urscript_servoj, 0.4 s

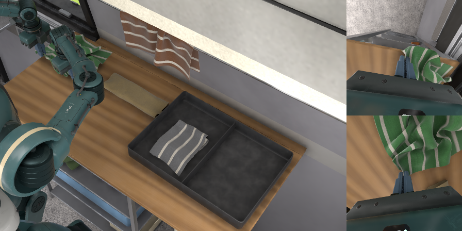R joints 80 -16 -94 50 79 -82 -13, 494 136 30, 8 -1 -100, 98 -17 8, 3. L joints 98 52 -117 87 95 -67 -57, 510 330 31, 4 0 -100, 100 0 4, 3. Torso joints 380. Base. Camera -254 -878 1290, 50 38 -78, 60 -80 0
servoj([1.4037, -0.2722, -1.6353, 0.8729, 1.3775, -1.4301, -0.2334]) # right
rq_move(249) # right
servoj([1.7065, 0.9137, -2.0484, 1.5194, 1.6539, -1.1717, -0.9978]) # left
rq_move(249) # left
set_torso([0.380])
set_base([0.000, 0.000, 0.0000])

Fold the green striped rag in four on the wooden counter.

servoj([1.4681, -0.1771, -1.5510, 1.0551, 1.4520, -1.5521, -0.2196]) # right
rq_move(255) # right
servoj([1.8103, 0.9817, -2.0120, 1.6478, 1.6833, -1.3195, -0.9504]) # left
rq_move(255) # left
set_base([0.000, 0.000, 0.0001])
